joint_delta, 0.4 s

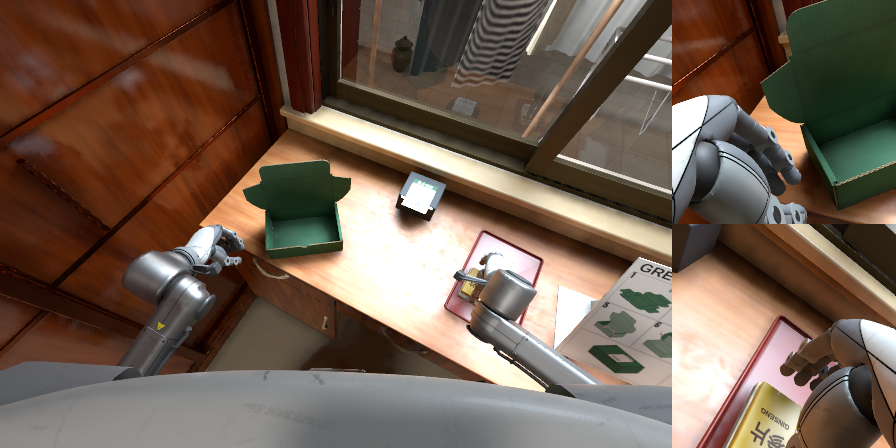R joints -8 44 -40 110 -14 -68 87, 431 -370 55, 3 -2 -100, 85 -53 4, 97, tips 9 -6 134, 25 107 136, 6 107 135, -11 108 131. L joints -18 28 -20 128 6 -56 47, 439 258 153, 14 -33 -94, -98 -19 -8, 16, tips 16 -34 134, 25 -67 135, 7 -67 136, -11 -67 131. Torso joints 932. Base. Head 2 58. Camera 121 2 816, 53 2 -85, 4 -100 0

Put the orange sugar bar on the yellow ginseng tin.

R418615562582551551504506t499491496i500510496m500511497r500511498 L500501500501501499500499t500500500 B500500500
